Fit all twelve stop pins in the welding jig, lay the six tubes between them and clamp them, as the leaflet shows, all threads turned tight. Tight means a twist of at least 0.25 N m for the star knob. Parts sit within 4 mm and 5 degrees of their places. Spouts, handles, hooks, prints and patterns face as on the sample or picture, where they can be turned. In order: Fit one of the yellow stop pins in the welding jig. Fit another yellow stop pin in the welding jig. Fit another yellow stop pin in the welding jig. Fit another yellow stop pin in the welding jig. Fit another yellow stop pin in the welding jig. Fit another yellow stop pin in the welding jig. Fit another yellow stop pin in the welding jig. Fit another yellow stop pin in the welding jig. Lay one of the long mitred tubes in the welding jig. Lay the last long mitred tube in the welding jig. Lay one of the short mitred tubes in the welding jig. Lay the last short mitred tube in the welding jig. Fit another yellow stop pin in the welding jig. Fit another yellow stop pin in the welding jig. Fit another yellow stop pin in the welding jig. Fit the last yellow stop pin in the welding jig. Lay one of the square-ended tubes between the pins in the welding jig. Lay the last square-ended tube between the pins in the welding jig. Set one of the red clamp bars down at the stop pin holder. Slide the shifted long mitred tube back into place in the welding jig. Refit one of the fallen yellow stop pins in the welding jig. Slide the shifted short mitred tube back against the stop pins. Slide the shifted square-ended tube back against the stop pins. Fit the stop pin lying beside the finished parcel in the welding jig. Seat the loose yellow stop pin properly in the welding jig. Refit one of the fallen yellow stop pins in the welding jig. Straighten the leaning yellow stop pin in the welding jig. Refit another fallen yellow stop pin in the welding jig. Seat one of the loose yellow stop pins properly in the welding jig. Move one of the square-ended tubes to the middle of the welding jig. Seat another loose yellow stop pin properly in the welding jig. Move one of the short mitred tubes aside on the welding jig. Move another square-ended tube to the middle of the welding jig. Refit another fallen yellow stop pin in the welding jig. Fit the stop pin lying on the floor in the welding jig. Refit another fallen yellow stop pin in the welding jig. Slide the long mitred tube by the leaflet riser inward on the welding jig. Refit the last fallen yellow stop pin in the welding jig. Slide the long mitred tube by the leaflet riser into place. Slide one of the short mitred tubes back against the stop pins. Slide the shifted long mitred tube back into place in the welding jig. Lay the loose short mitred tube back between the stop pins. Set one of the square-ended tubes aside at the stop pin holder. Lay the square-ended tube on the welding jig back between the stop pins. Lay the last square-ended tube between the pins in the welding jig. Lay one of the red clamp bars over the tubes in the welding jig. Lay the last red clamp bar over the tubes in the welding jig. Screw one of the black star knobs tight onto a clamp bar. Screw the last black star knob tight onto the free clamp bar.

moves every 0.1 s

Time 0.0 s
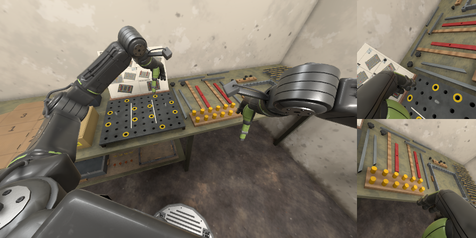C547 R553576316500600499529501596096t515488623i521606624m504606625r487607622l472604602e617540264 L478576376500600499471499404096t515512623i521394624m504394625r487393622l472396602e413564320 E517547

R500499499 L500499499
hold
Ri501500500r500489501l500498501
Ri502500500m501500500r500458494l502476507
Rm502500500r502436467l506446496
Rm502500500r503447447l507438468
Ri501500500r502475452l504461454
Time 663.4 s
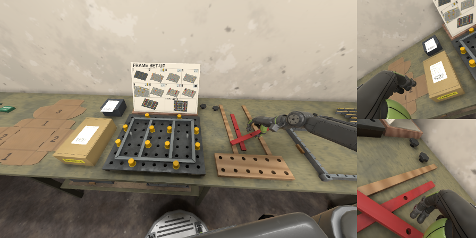C545 R605633354498600500462499592035t515522624i524572626m506572625r490540566l479539560e630556264 L382554281500600499517499401096t515512623i521394624m504394625r487393622l472396602e373544194 E490545

R500514500
R500511500
R500506500
hold
hold
Rt500505500i500493500m500494500
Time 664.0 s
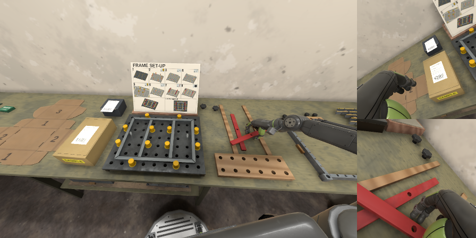C545 R605637354498600500462499592035t515522624i524572626m506572625r490540566l479539560e629556266 L382554281500600499517499401096t515512623i521394624m504394625r487393622l472396602e373544194 E490545

Rt500511500i500488500m500488500
Rt500511500i500493500
Rt500504500i499496499m500494499
Rt501505498i499495498m500497498
Rt502518494i498488497m500491496r500500498l500500498
Rt503530488i498484495m499486493r500500497
Rt504533487i497482494m499484493l501500497
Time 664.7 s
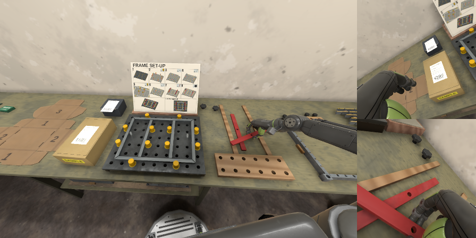C545 R605637354498600500462499592020t515529624i524563626m507563625r490540564l479539558e629556266 L382554281500600499517499401096t515512623i521394624m504394625r487393622l472396602e373544194 E490545

Rt504533486i497482493m499484492r500500497l501501497
Rr500500497
R500498500m499484493r500500497l500500498
R500494500t503532487r500500497l500500498
R499490500t503531487i498483494m499485493l500500498
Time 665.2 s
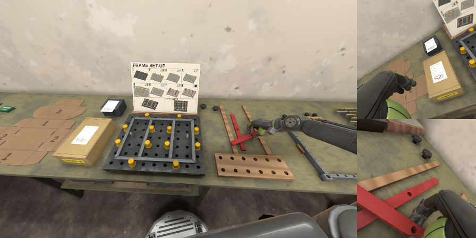C545 R606637354498600499462500592019t515529624i524563626m506563625r490540560l479539555e629556266 L382554281500600499517499401096t515512623i521394624m504394625r487393622l472396602e373544193 E490545

R499485501t503529488i498484494m499486493r500501497l500501498
R499485500t503528489i498485495m499487494l500501498
R499487499t503527490i497486495
Rt503526491r499501499l500501498
Rt503525491m500488495r499501499
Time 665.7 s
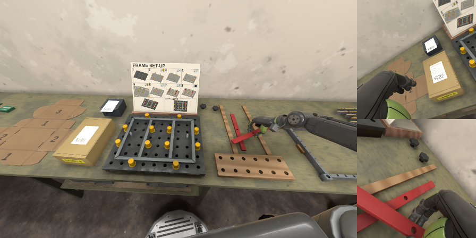C545 R605632354498600500462499592019t515529624i524563626m505563625r490541557l479541552e630556264 L382554281500600499517499401096t515512623i521394624m504394625r487393622l472396602e373544194 E490545

R500498500i498486496l500501499
R500496500
R499489500r500502499
R499479500
R499466500t503524492i498487495
